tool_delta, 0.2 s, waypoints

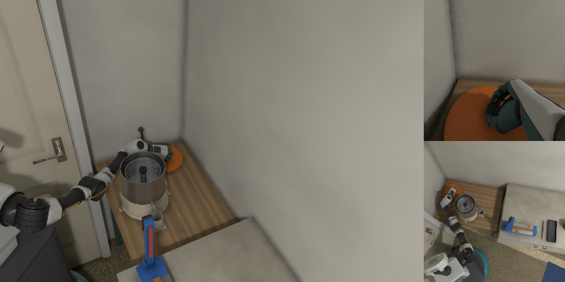R -156 1346 1369, 12 88 45, 99 -16 6, 28, tips 15 26 124, 21 68 125, 4 69 125, -13 63 122, -28 65 110. Base. Camera 1390, 5 67 74, 100 -8 0

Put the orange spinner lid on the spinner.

R507503474500500500485t501516496i500490498m501493498r500499500l500500500 B500500500
